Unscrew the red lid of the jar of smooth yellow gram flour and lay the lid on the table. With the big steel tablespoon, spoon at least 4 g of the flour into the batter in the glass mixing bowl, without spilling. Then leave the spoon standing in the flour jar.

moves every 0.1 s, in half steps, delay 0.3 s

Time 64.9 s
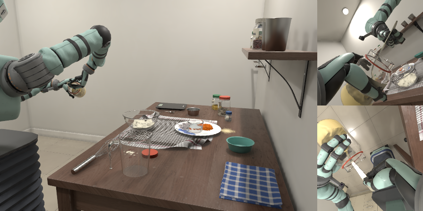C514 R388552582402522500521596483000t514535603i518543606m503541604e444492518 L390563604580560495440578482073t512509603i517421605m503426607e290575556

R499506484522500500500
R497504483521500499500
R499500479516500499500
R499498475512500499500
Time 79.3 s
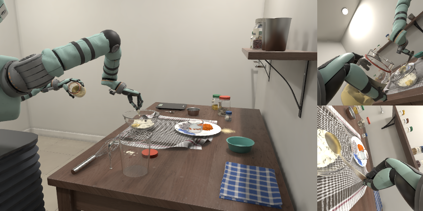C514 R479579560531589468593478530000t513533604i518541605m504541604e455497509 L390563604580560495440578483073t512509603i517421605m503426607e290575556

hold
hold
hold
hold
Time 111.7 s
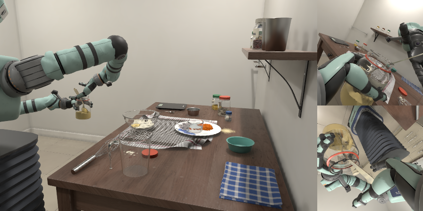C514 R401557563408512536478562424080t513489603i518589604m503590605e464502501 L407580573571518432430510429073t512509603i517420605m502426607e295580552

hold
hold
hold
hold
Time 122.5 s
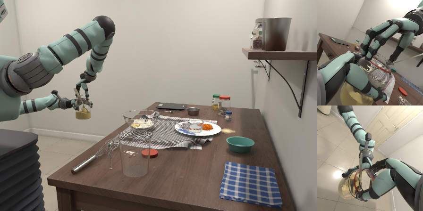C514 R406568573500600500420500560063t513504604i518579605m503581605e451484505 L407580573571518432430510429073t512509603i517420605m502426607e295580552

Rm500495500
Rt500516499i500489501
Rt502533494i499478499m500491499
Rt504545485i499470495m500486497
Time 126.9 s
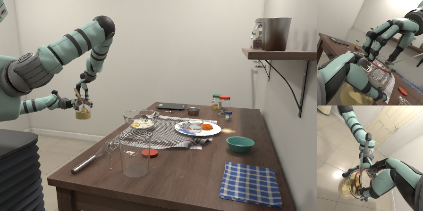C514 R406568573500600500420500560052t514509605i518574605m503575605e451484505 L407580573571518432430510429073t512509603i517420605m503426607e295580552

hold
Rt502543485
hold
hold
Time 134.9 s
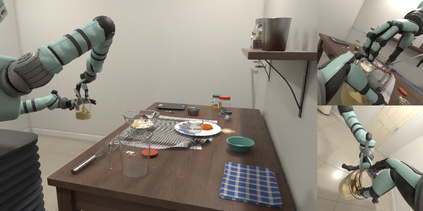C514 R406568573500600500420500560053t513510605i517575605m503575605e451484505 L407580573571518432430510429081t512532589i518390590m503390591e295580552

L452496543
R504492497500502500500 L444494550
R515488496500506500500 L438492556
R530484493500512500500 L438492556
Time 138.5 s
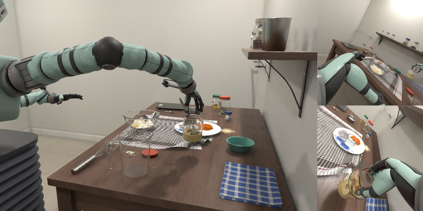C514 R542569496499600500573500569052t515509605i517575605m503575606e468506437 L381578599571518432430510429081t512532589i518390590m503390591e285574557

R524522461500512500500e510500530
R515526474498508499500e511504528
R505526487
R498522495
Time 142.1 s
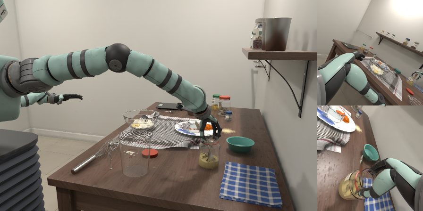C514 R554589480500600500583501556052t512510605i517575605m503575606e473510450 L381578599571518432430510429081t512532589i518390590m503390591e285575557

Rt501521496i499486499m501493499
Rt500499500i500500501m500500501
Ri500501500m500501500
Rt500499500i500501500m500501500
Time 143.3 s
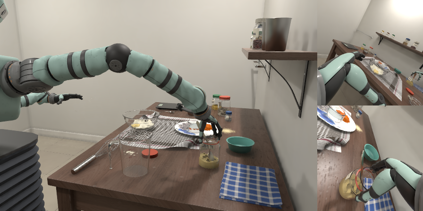C514 R554589480499600500583501556079t512496604i518588605m503588606e473510450 L381578599571518432430510429081t512532589i518390590m503390591e285575557

hold
hold
hold
hold
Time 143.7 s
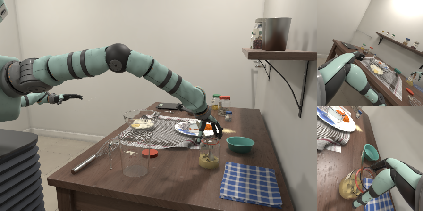C514 R554589480499600500583501556080t513489603i518589604m503590605e473510450 L381578599571518432430510429081t512532589i518390590m503390591e285575557

hold
hold
hold
hold
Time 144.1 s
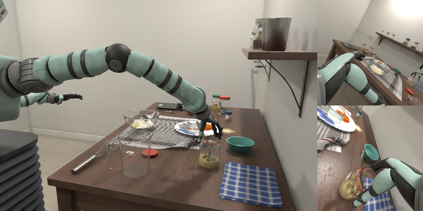C514 R554589480499600500583501556080t513489603i518590604m503590605e473510450 L381578599571518432430510429081t512532589i518390590m503390591e285575557

R498492499
R498488499
R496480498
R496468498
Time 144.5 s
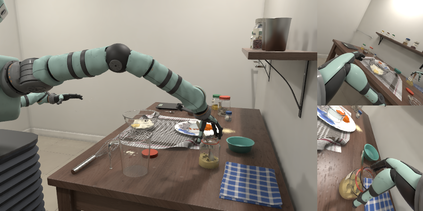C514 R554589480499600500583501556080t513489603i518590604m503590605e473510450 L381578599571518432430510429081t512532589i518390590m503390591e285575557

R496454500
R494442499
R492432498
R490424497
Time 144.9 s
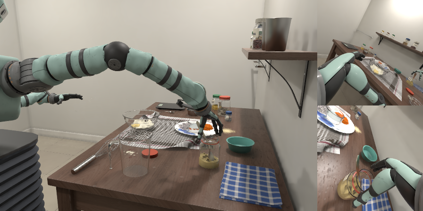C514 R554585480499600500583501556080t513489603i518590604m503590605e473509449 L381578599571518432430510429081t512532589i518390590m503390591e285575557

R487426495
R487430495
R490444497
R492462498
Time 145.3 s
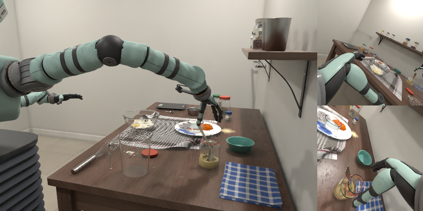C514 R553569480500600500583500556080t513489603i518590604m503590605e470505442 L381578599571518432430510429081t512532589i518390590m503390591e285575557

R494478499
hold
hold
hold
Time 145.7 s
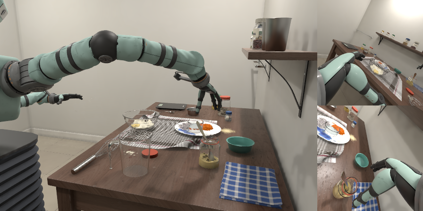C514 R552560479500600500583501556080t513489603i518590604m503590605e467502437 L381578599571518432430510429081t512532589i518390590m503390591e285575557

hold
hold
hold
hold
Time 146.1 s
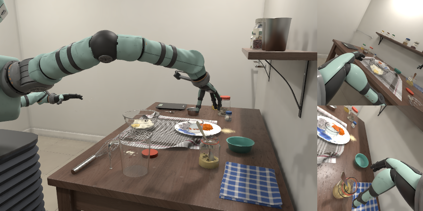C514 R551559479500600500583501556080t513489603i518590604m503590605e467501437 L381578599571518432430510429081t512532589i518390590m503390591e285575557

hold
hold
hold
hold
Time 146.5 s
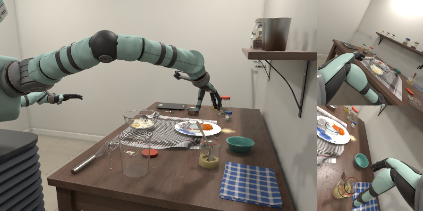C514 R551559479500600500583501556080t513489603i518590604m503590605e467501437 L381578599571518432430510429081t512532589i518390590m503390591e285575557

hold
hold
hold
hold
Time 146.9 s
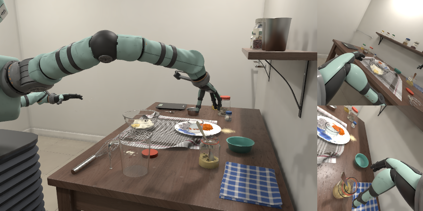C514 R551559479500600500583501556080t513489603i518590604m503590605e467501437 L381578599571518432430510429081t512532589i518390590m503390591e285575557

hold
hold
hold
hold
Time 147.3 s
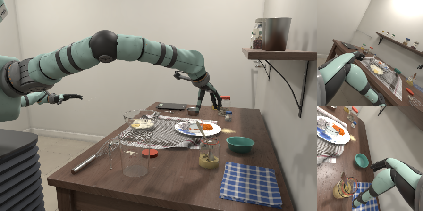C514 R551559479500600500583501556080t513489603i518590604m503590605e467501437 L381578599571518432430510429081t512532589i518390590m503390591e285575557

hold
hold
hold
hold
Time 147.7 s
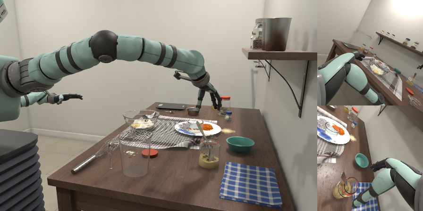C514 R551559479500600500583501556080t513489603i518590604m503590605e467501437 L381578599571518432430510429081t512532589i518390590m503390591e285575557

hold
hold
hold
hold
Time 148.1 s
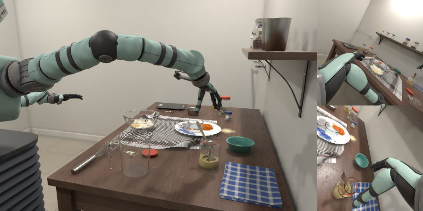C514 R551559479500600500583501556080t513489603i518590604m503590605e467501437 L381578599571518432430510429081t512532589i518390590m503390591e285575557

hold
hold
hold
hold
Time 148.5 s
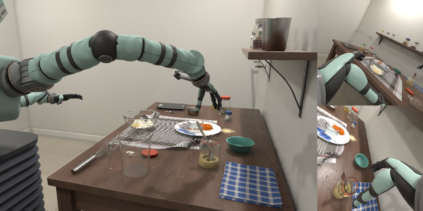C514 R551559479500600500583501556080t513489603i518590604m503590605e467501437 L381578599571518432430510429081t512532589i518390590m503390591e285575557

hold
hold
hold
hold
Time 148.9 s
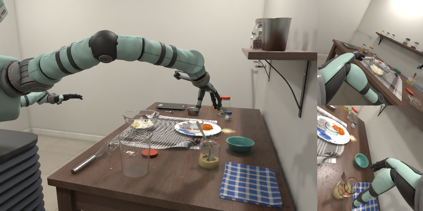C514 R551559479500600500583501556080t513489603i518590604m503590605e467501437 L381578599571518432430510429081t512532589i518390590m503390591e285575557

hold
hold
hold
hold
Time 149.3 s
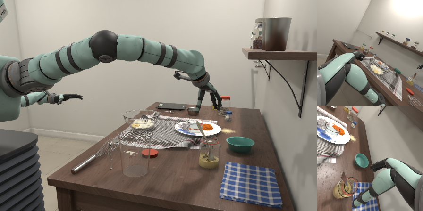C514 R551559479500600500583501556080t513489603i518590604m503590605e467501437 L381578599571518432430510429081t512532589i518390590m503390591e285575557

hold
hold
hold
hold
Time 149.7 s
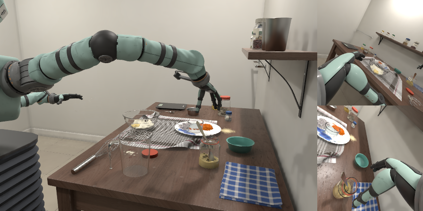C514 R551559479500600500583501556080t513489603i518590604m503590605e467501437 L381578599571518432430510429081t512532589i518390590m503390591e285575557

hold
hold
hold
hold
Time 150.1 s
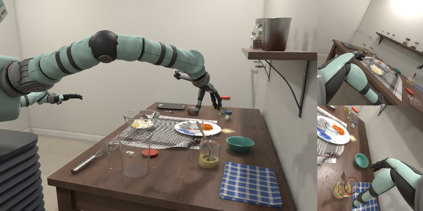C514 R551559479500600500583501556080t513489603i518590604m503590605e467501437 L381578599571518432430510429081t512532589i518390590m503390591e285575557

hold
hold
hold
hold
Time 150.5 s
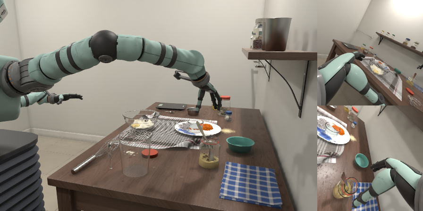C514 R551559479500600500583501556080t513489603i518590604m503590605e467501437 L381578599571518432430510429081t512532589i518390590m503390591e285575557

hold
hold
hold
hold
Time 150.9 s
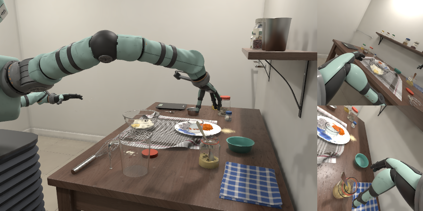C514 R551559479500600500583501556080t513489603i518590604m503590605e467501437 L381578599571518432430510429081t512532589i518390590m503390591e285575557

hold
hold
hold
hold
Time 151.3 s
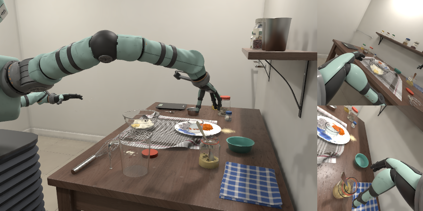C514 R551559479500600500583501556080t513489603i518590604m503590605e467501437 L381578599571518432430510429081t512532589i518390590m503390591e285575557

done
